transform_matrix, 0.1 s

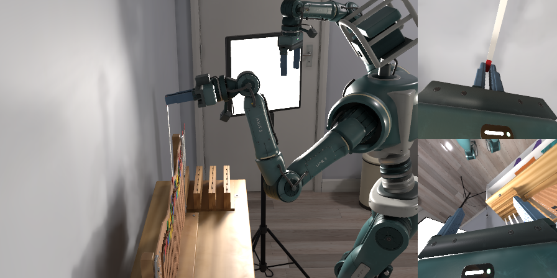R 352 -6 427, 0 0 -100, 0 100 0, 110. L 452 611 467, 87 47 -18, -48 88 0, 10. Base. Camera -302 1728 849, 47 -81 -35, -87 -49 -3
right matrix: -1.000 0.001 0.001 0.352 0.001 1.000 0.002 -0.006 -0.001 0.002 -1.000 0.427; gripper: 0.110
left matrix: -0.154 -0.476 0.866 0.452 -0.086 0.879 0.468 0.611 -0.984 -0.003 -0.176 0.467; gripper: 0.010
base: 0.000 0.000 0.000

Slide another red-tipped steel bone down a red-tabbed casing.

left matrix: -0.153 -0.476 0.866 0.453 -0.086 0.880 0.468 0.610 -0.985 -0.003 -0.175 0.462; gripper: 0.009
